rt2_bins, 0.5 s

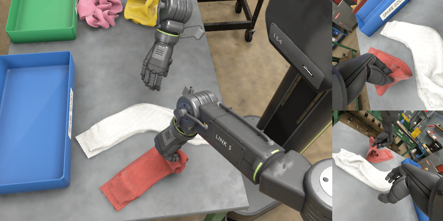R 409 -164 921, 0 0 -100, 79 61 0, 40, tips 13 13 104, 17 66 105, 4 66 106, -10 66 102, -23 68 92. L 465 22 887, -30 6 -95, -93 20 31, 2, tips 12 -29 106, 19 -42 106, 4 -44 106, -11 -39 103, -23 -40 92. Base. Camera 660 309 1626, -26 -46 -85, -89 46 3

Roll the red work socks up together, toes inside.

0 128 128 128 128 128 128 128 128 128 128 128 128 128 128 128 128 128 128 128 128 128 128 141 129 124 134 155 144 255 128 128 128 128 128 128 128 128 128 128 128 128 128 128 128 128 128 128
